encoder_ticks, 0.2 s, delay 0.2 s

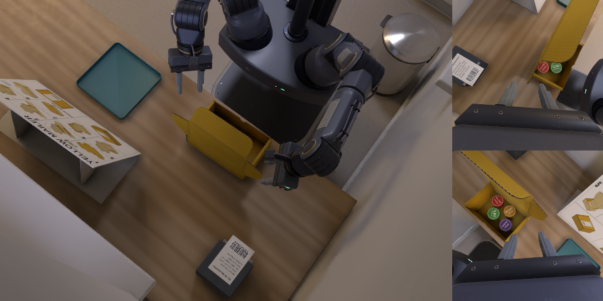R joints -47 12 -28 82 -8 67 -26, 493 -111 207, 40 23 -89, 67 -73 11, 45. L joints -7 36 -7 38 8 98 -67, 585 197 209, 13 -41 -90, -94 -34 2, 46. Torso joints 288. Base. Camera 1006 247 1513, -30 -13 -95, -53 85 5
1510,2190,1725,2984,1962,2807,1752,45,1964,2454,1966,2486,2142,3167,1281,46,288,0,0,2048

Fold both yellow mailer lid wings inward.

1688,2319,1767,2779,2144,2945,1465,45,1964,2454,1966,2485,2142,3167,1281,46,288,0,0,2048
